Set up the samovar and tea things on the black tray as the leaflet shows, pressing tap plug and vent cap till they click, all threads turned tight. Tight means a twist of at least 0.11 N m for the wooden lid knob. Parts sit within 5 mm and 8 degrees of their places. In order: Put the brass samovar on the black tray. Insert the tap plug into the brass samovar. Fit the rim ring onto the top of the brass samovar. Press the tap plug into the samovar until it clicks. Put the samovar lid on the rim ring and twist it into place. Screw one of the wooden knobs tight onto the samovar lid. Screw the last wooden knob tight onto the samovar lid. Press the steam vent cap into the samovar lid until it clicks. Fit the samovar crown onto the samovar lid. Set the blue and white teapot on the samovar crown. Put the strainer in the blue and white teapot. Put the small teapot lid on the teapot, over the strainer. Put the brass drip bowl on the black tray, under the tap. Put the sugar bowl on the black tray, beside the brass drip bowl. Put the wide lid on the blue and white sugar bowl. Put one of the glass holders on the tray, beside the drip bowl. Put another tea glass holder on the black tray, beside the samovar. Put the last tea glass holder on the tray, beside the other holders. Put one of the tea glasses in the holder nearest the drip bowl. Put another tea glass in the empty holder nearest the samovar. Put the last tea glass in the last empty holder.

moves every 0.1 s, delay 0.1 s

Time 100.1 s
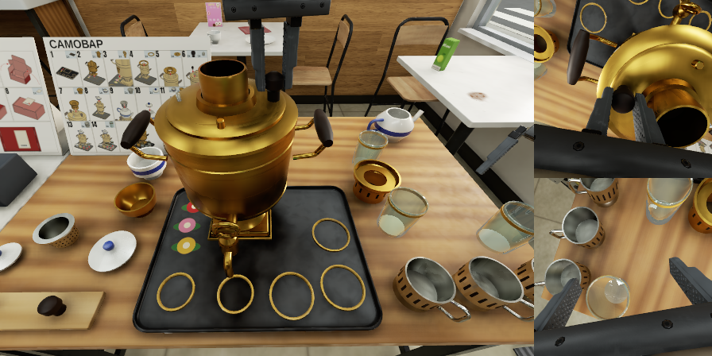C546 R607575312456587476450499587110e626533254 L502534326501600500400501493026e437495296 E500546

L500500500500556500500
L500500500500535500500
L500500500500513500500
hold
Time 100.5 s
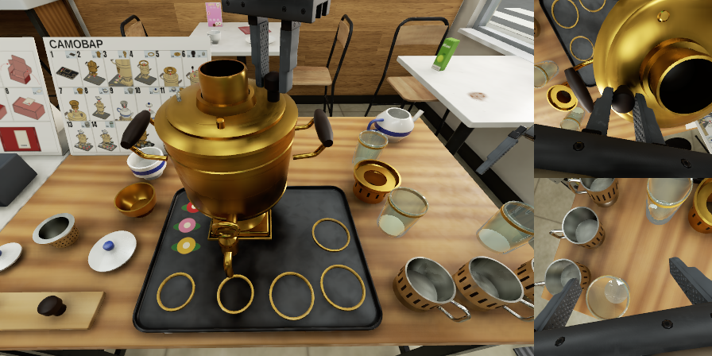C546 R607575312456587476450499587110e626533254 L502534326502600500416501554026e437499298 E500546

hold
L500500500500500500510
L500500500500500500508
hold
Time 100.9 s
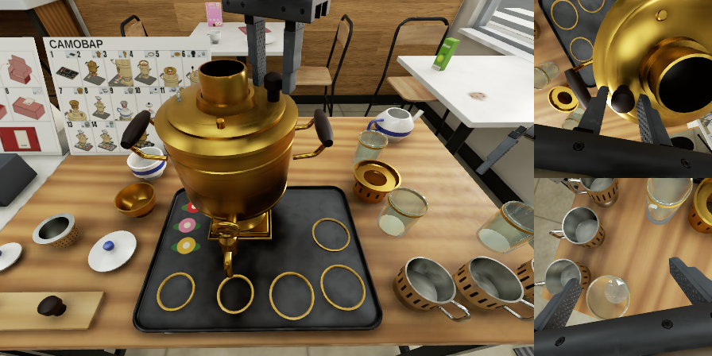C546 R607575312456587476450499587110e626533254 L502534326502600500416501555036e437499298 E500546

hold
L501500500500496500500
L501500500500476500500e500493497
L500500500500454500500
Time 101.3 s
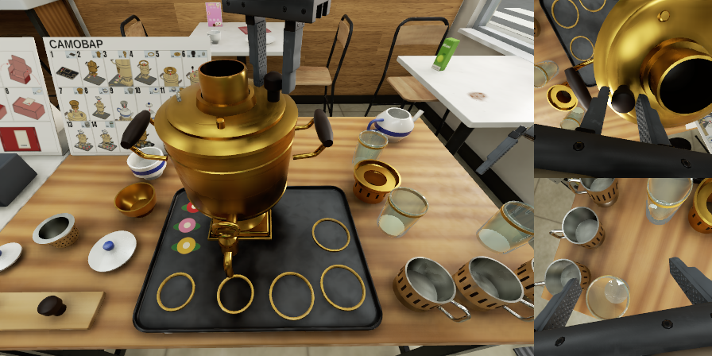C546 R607575312456587476450499587110e626533254 L502535326502600500413501549034e438499298 E500546

L499499500500442500500
L500500501500440500500
L500500500500440499500
L500500500500440499500e500488494
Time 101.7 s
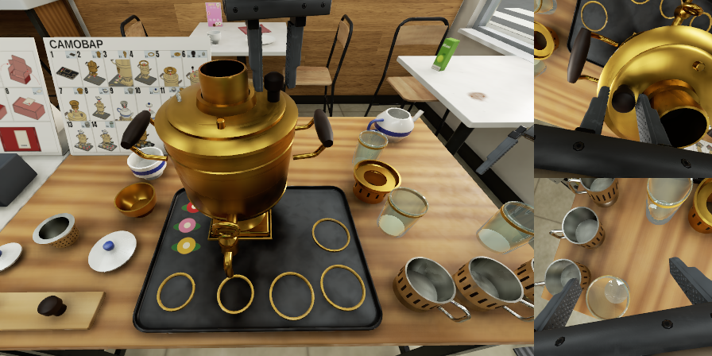C546 R607576312456587476450499587110e626533254 L502535326501600501405501469034e437495296 E500546

L500500500499440499500
L500500500499440500500
L500500500500440500500
L500500500500440500500e502487492
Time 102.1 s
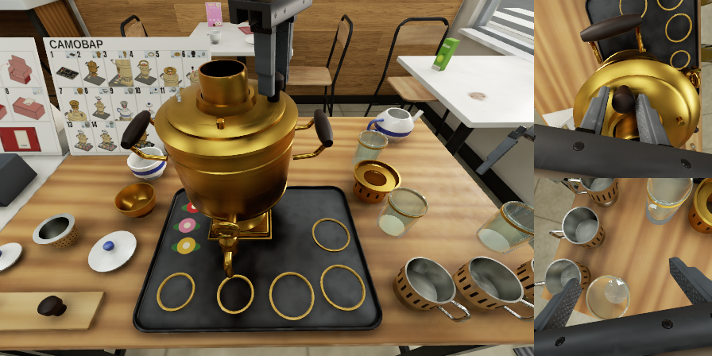C546 R607576312456587476450500587110e626533254 L502535326500600501463501407034e438491294 E500546

L500500500500440499500
L500500500500440499500
L499500500500441500500
L500499500500441500500e506487491
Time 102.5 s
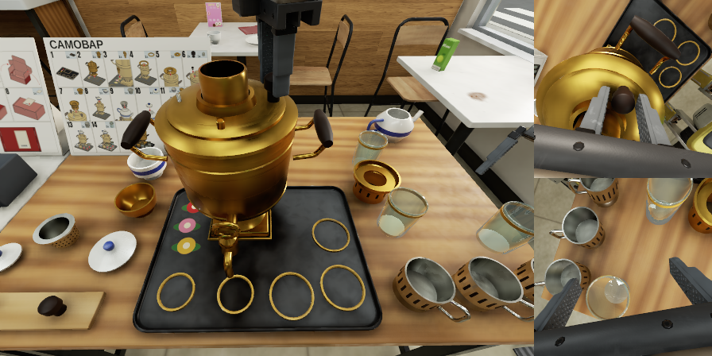C546 R607576312456587476450499587110e626533254 L502535326500600501548501413034e439486291 E500546

L500499500499440500500
L500500500500444499485
L500500500500464500500
hold
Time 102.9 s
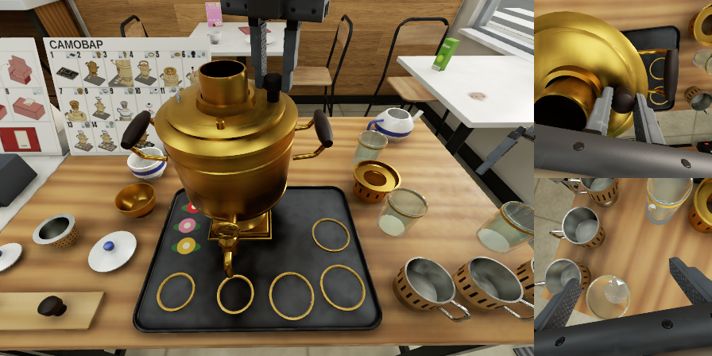C546 R607576312456587476450499587110e626533254 L502535326500600501597500475026e441481287 E500546

L500500500500498500500
L500500500500504500500
L500500500500525500500
L500500500500547500500e496508506
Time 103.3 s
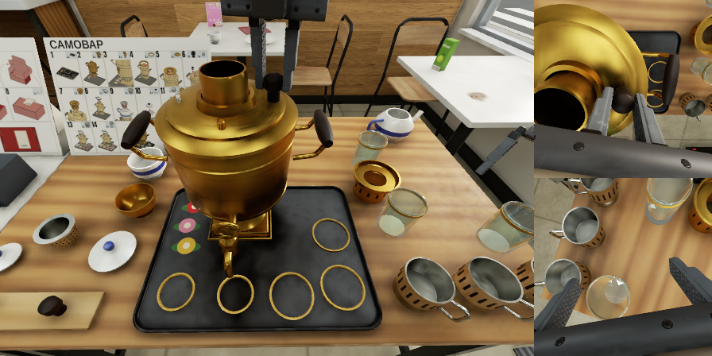C546 R607576312456587476450499587110e626533254 L502535326499600501597501475026e441481287 E500546

L500500501500558500500
L500500501501559500500
L500500501501559500500
L500500500501560501500e497510507
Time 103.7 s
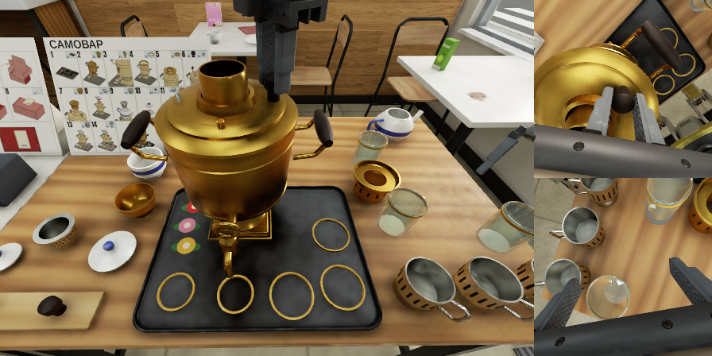C546 R607576312456587476450499587110e626533254 L502534326500600501546501411026e439485290 E500546

L500500500500560501500
L500500500500560500500
L500500501501560500500
L500500501501560500500e498509505
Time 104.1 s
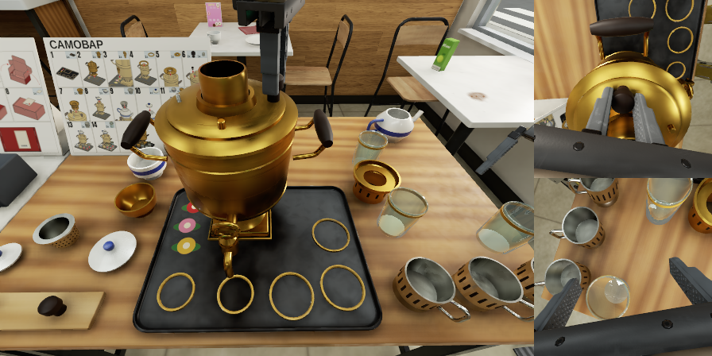C546 R607576312456587476450499587110e626533254 L502535326501600501461501408026e438490294 E500546

L500500500500560500500
L500500500500560500500
L500500500501560500500
L500501500501560500500e500508504
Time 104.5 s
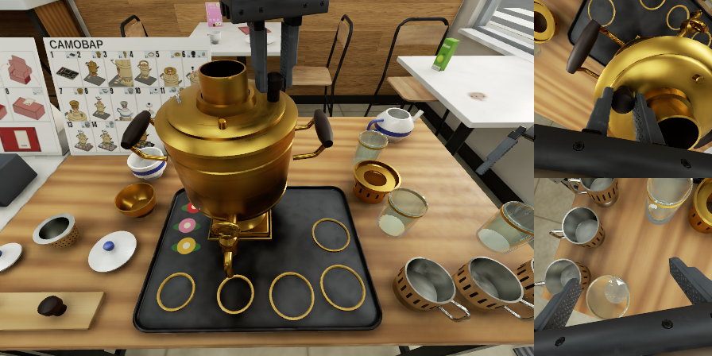C546 R607576312456587476450499587110e626533254 L502535326501600501404501471026e437495296 E500546

L500501500500560500500
L501500500500556500500
L501500500500536500500
hold
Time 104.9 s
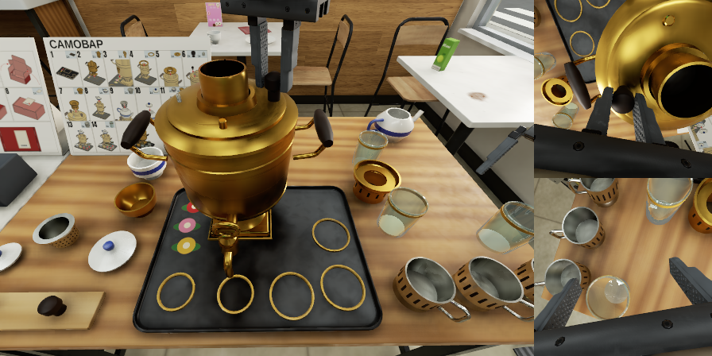C546 R607576312456587476450500587110e626533254 L502535326502600500414501550026e438499298 E500546

L500500500500502500500
hold
L500500500500500500510
L500500500500500500508
hold
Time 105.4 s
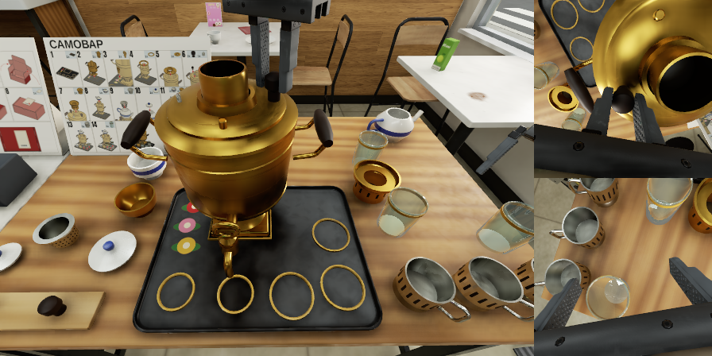C546 R607576312456587476450499587110e626533254 L502535326502600500416501554035e438499298 E500546

hold
L500500500500496500500
L500500500500477500500
L500500500500455500500
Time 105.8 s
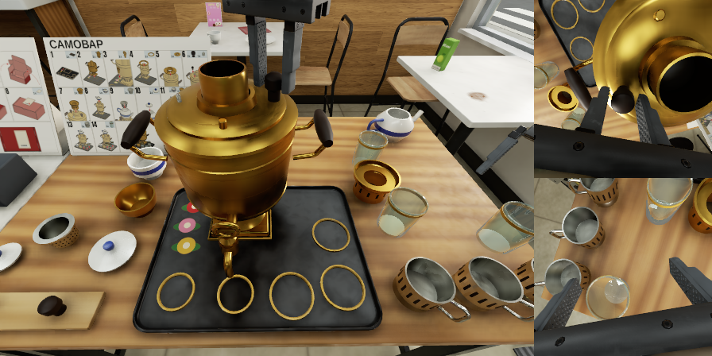C546 R607576312456587476450499587110e626533254 L502535326502600500415501553034e438499298 E500546

L500500500500445500500e499489495
L500500500500443500500
L500500500500442500500
L500501500500442499500
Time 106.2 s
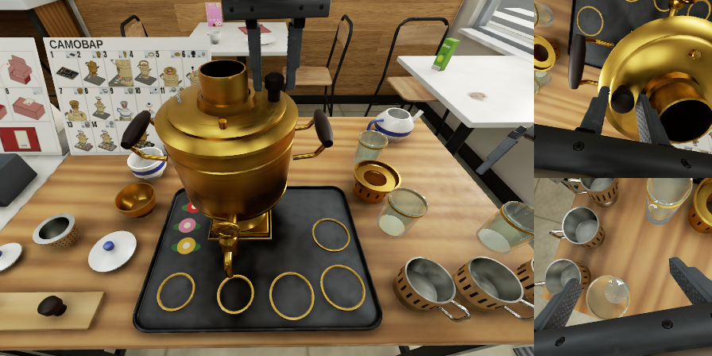C546 R607576312456587476450499587110e626533254 L502535326501600501401501483034e437495296 E500546

L500500500500443499500
L500500500499443500500e502488493
L500500500499443500500
L500500500500443500500
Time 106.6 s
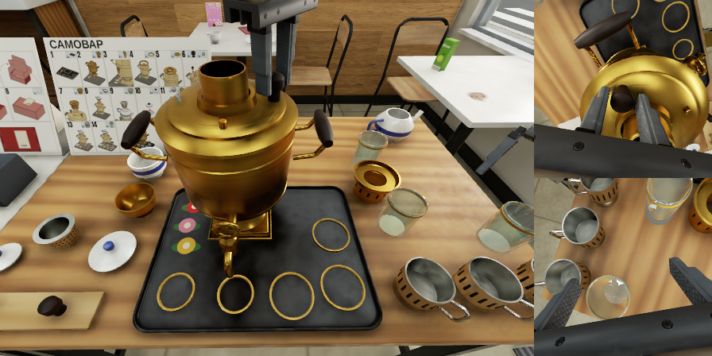C546 R607576312456587476450500587110e626533254 L502535326501600501447501415034e438492294 E500546

L500500500500442499500
L500500500500442499500
L500500500500443500500e504487492
L500499500500443500500
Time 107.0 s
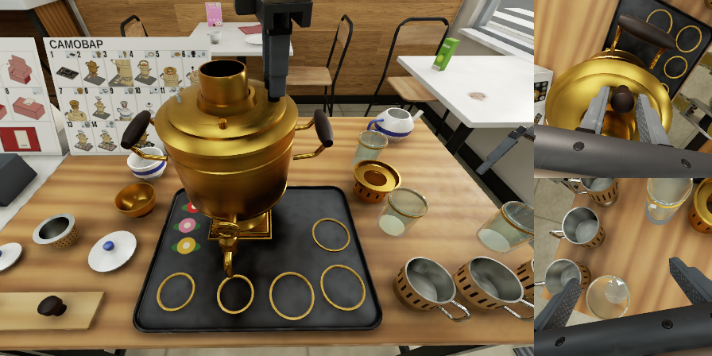C546 R607576312456587476450500587110e626533254 L502535326500600501529501404034e438487292 E500546

L500499500500443500500
L499500500500443500500
L500500500500442500500e506488490
L500500500500442500500
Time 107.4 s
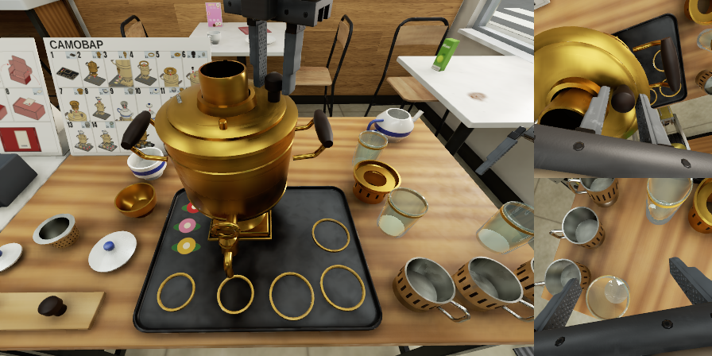C546 R607576312456587476450499587110e626533254 L502535326499600501590501457034e441483288 E500546

L500500500500443499500
L500500500500443499500
L500500500499443500500e509488488
L501500500499443500500
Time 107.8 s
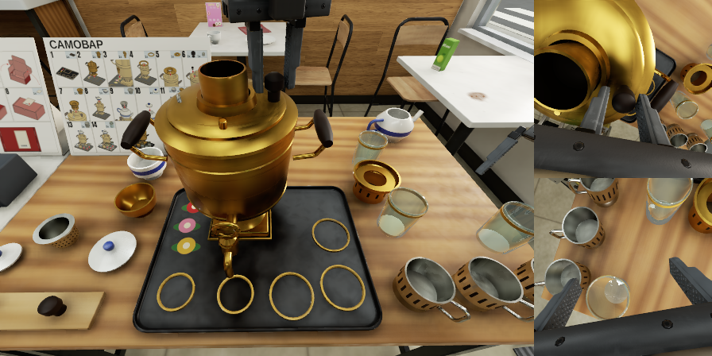C546 R607576312456587476450500587110e626533254 L502535326500600500592500539034e443478284 E500546

L500500500500443500500
L500500500500443500500
L500500500500442500500e505495493
L500499500500446500485
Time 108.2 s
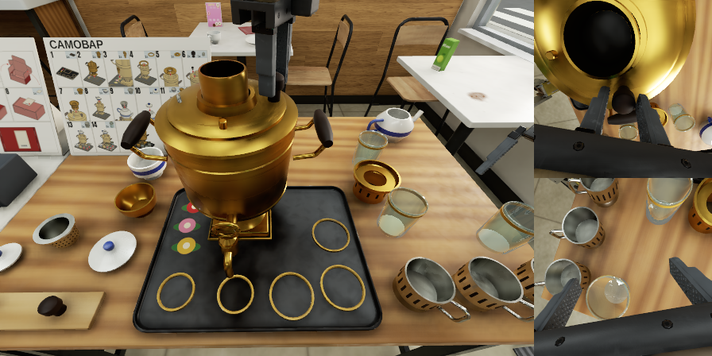C546 R607576312456587476450499587110e626533254 L502535326500600500532500595034e448473279 E500546

L500500500500466500500
hold
L500500500500498500500
L500500500500504500500
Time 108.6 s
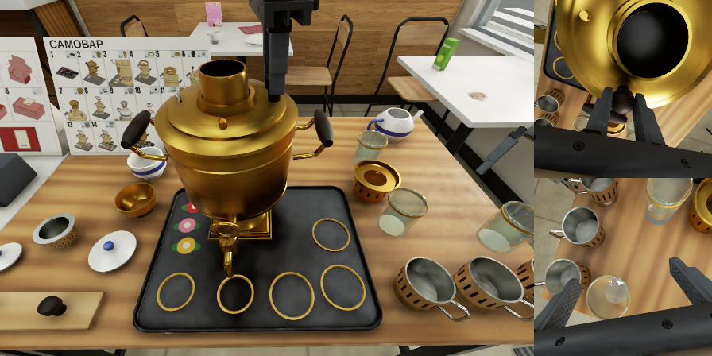C546 R607575312456587476450499587110e626533254 L502535326500600500481500598026e449472278 E500546

L500500500500523500500
L500500500500543500500
L499500500500553500500
L500500500500555500500
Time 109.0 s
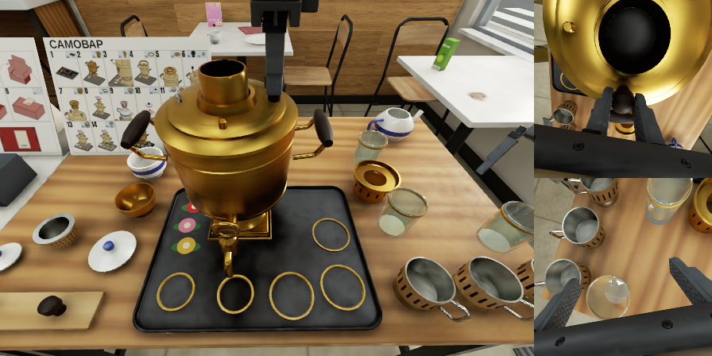C546 R607576312456587476450499587110e626533254 L502535326500600500513500599026e447473280 E500546

L500500500500556500500
L500500500500556500500
L500500500500555500500e494509508
L500500500500555500500
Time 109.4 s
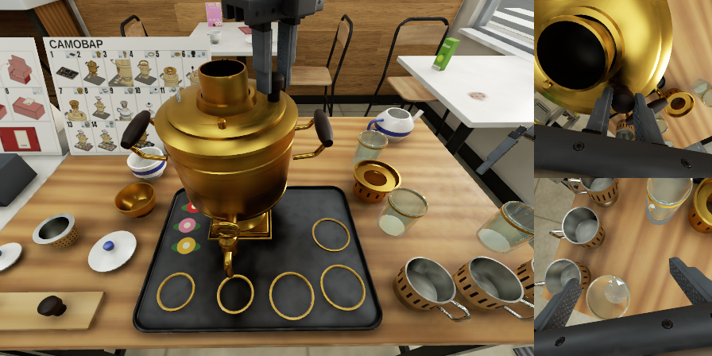C546 R607576312456587476450499587110e626533254 L502535326500600500581500559026e443478285 E500546

L500500500500555500500
L500500501500555500500
L500500500501556500500
L500500500501556500500
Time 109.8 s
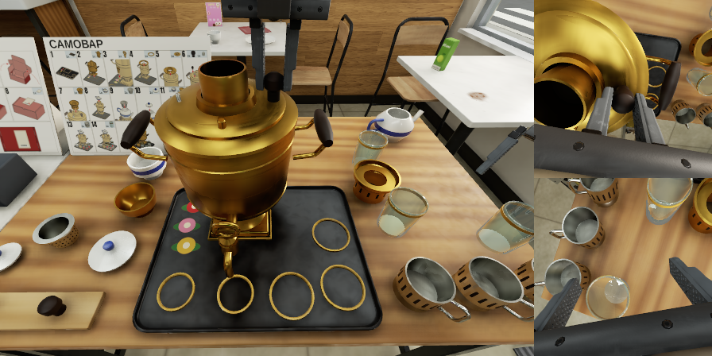C546 R607575312456587476450499587110e626533254 L502535326499600500598501482026e441483289 E500546

L500500500500555500500e497508506
L500500500500555501500
L500500500501555501500
L500500501500556500500
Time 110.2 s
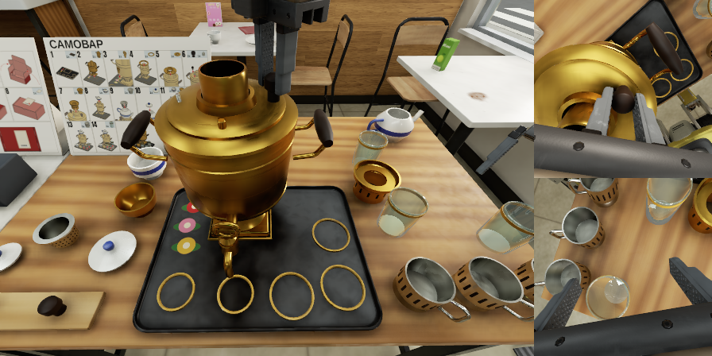C546 R607576312456587476450499587110e626533254 L502535326500600501554501416026e439487292 E500546

L500500501500556500500
L499500501501552500500
L499500502501533500500
L499501502500513500500
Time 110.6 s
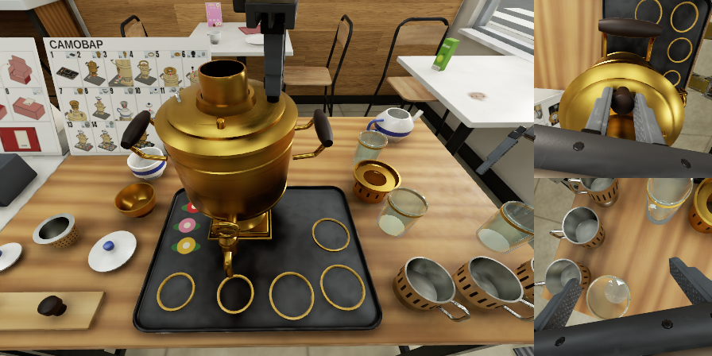C546 R607576312456587476450499587110e626533254 L502535326501600501479501402027e437492295 E500546

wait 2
L500501501501500500490
hold
L500501501500501500500
L500501501500508500500
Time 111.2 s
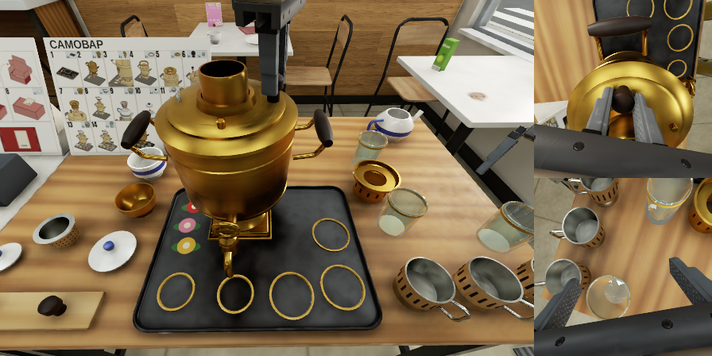C546 R607576312456587476450499587110e626533254 L502535326501600501468501405026e437493295 E500546

L500501501501515500500
L500500501501519500500e501499500
L500501501500518501500
L500501501500512501500
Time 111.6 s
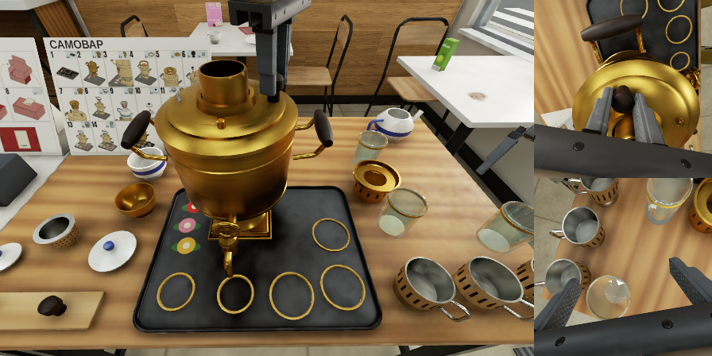C546 R607576312456587476450499587110e626533254 L502535326501600501452501412026e437493295 E500546

hold
hold
L501501501501501500510
L501501501501501500509
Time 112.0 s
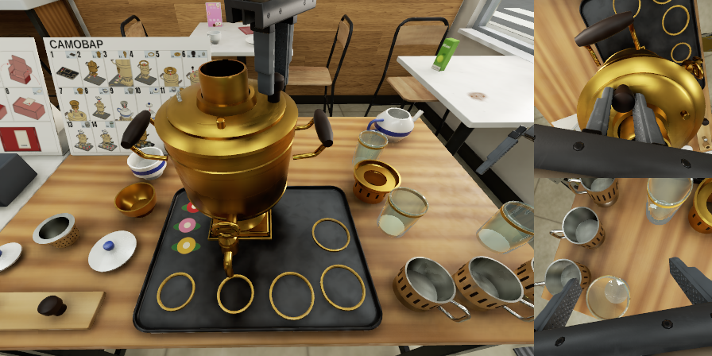C546 R607575312456587476450499587110e626533254 L502535326500600501443501418025e438493295 E500546

L500499500500500500500
L500492500499498499500
L500484499499497499500
L500479498499496499500
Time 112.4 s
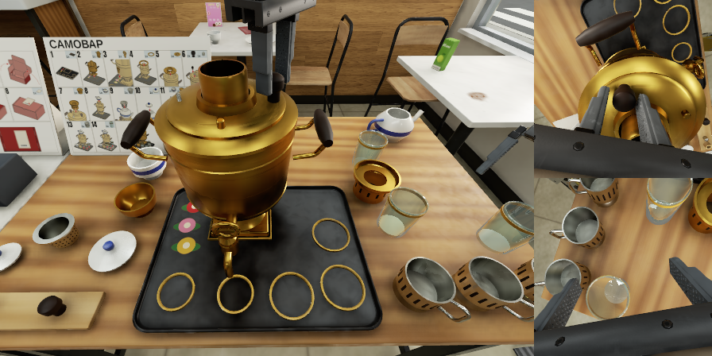C546 R607575312456587476450499587110e626533254 L502534326501600501443501418034e438493295 E500546

L499478496499494499514
L493477490499492498500
L487478482500491499500
L476484474500489500500
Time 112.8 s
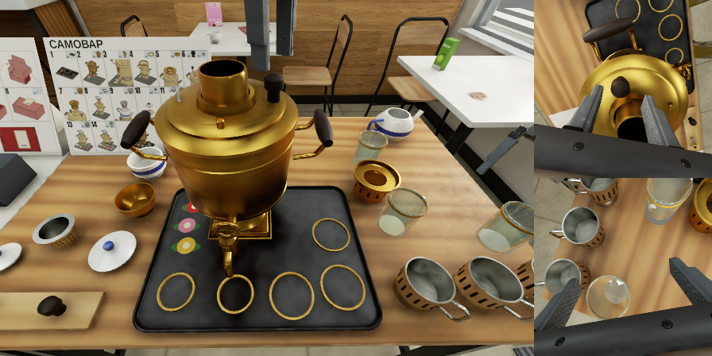C546 R607576312456587476450499587110e626533254 L501524324503600499451501413048e437489293 E500546

L469492469500488502500
L470498473500490502500
L478501481501493502500
L489502490500496501500
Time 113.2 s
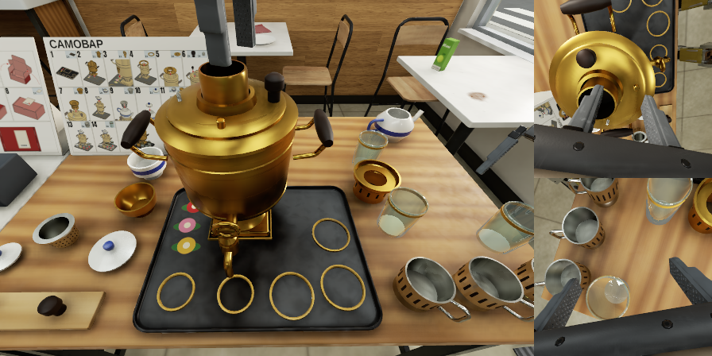C546 R607575312456587476450499587110e626533254 L490520313502600501465501406048e424486288 E500546

hold
hold
hold
B500500503
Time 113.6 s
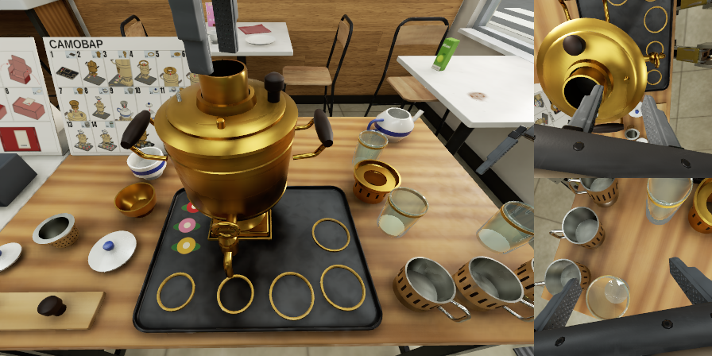C546 R607576312456587476450499587110e626533254 L487520310501600501468501405048e421485286 E500546

B499500513
B498500527
R499500501 L498500500 B498500542
B498500554
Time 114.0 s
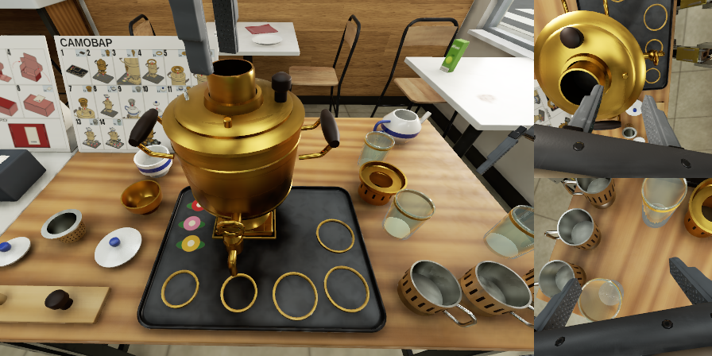C546 R607576312456587476450499587110e626533254 L487520310501600501468501405048e421486286 E500546

R499500501 B497500564
B496500570
R499499500 B496500574
L500500500500499500500 B496499574
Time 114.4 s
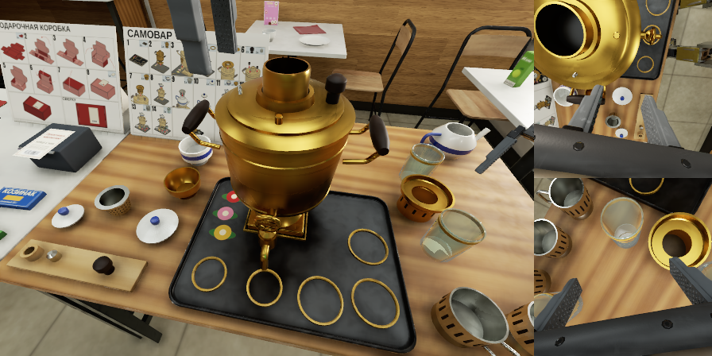C546 R606576313456587476450500587110e626534254 L487520310501600501468501405048e421486286 E500546

B496499572
B496500566
B497500558
B498500547
